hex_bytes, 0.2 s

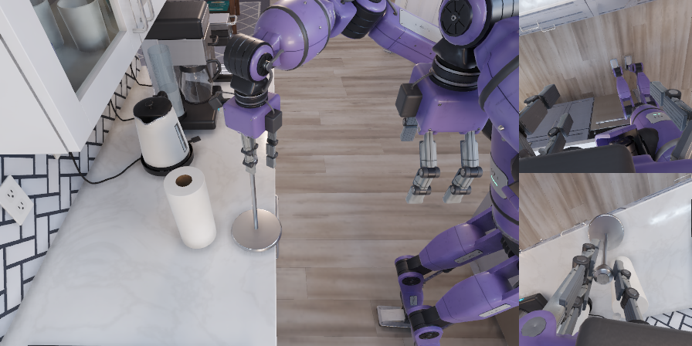R -29 541 563, 0 100 0, -58 0 -82, 29. L 242 408 397, 0 100 0, 2 0 100, 128. Camera 828, -3 72 69, 100 4 0

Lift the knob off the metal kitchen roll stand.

7EF7C47FF8057FB343CD5800800800800800800000
